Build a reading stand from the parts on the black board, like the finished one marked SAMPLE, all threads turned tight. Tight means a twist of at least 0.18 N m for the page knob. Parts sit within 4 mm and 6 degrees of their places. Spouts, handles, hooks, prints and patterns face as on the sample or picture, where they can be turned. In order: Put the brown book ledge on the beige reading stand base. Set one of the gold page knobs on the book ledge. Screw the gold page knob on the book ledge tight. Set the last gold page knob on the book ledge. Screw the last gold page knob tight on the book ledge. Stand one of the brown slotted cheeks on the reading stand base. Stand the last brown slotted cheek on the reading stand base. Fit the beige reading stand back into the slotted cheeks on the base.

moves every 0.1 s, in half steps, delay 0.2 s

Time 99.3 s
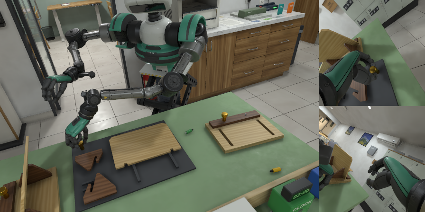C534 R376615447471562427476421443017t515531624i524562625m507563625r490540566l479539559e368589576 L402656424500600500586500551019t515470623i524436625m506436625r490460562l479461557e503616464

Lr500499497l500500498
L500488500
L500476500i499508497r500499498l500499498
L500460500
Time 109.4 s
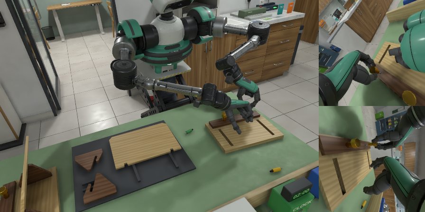C534 R574645424544582463571494571070t515504624i524589625m507589625r490540566l479539559e459591445 L586645456503600501404503527019t515471624i524436625m506436625r490458556l478458551e616587526

R503530500500512500500
R500528500
R500518500
hold
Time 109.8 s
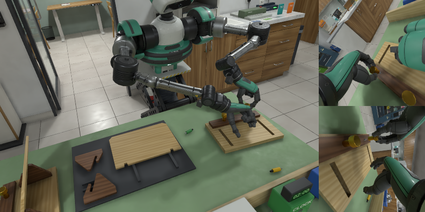C534 R575651423538582456581494558070t515504624i524589625m507589625r490540566l479539559e460588445 L586645456503600501404502527019t515471624i524436625m506436625r490458556l478458551e616587526

hold
hold
R500512503500502500500 L500506503
R500524503 L500510503
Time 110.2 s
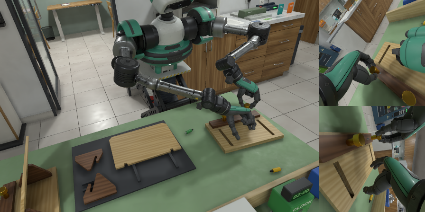C534 R575653423538582456581494558070t515504624i524589625m507589625r490540566l479539559e461589445 L586645456503600501404502527019t515471624i524436625m506436625r490458556l478458551e616587526

R500526503 L499512502
R500520500 L500508500
R501516498
R501514498
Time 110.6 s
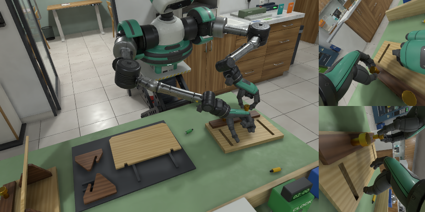C534 R575657423537582456582494558070t515504624i524589625m507589625r490540566l479539559e461591445 L586647456503600501404502527019t515471624i524436625m506436625r490458556l478458551e616588527

R498512499
R500512497
Rt502500500
Rt503500500i502500500
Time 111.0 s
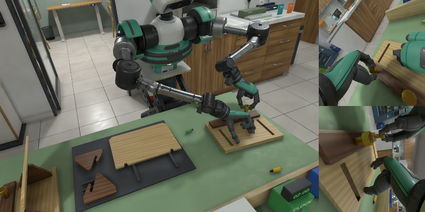C534 R575658423538581456582493558070t513504624i523589625m507589625r490540566l479539559e462593446 L586647457503600501404503527019t515471624i524436625m506436625r490458556l478458551e616588527

hold
Lm500506498r500499499
Rt504501501
Ri502499501
hold
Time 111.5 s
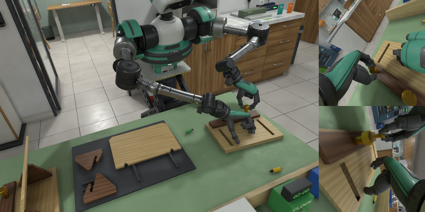C534 R576658423538581456582493557071t513504624i523590625m507589625r490540566l479539559e462593446 L586648457503600501404503527019t515471624i524436625m506436625r490458556l478458551e616588527

Rt504501500
Rt503500500m500499500
Rt502508500i500496500m500495499r500500499l500500499
Rt502516500i500491500m500491499r500500497l501500497 L503502497
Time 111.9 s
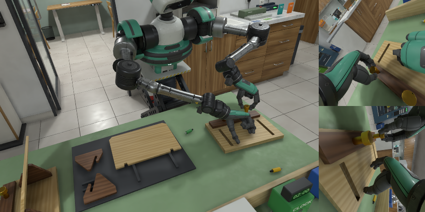C534 R576658423538581456582493558070t514504625i523589626m507589625r490540566l479539559e462593446 L586647457503600501404503527019t515471624i524436625m506436625r490457556l478458551e616588527

Rt502519499i500490500m500491499 L503504497
R498512499t502512500i500492500m500497500r500500497 L503506497
Rt502501500i501496500m500502500r500500497l501500498 L501508498
Rt501494500i501498500m500505500l500500498 L500508500
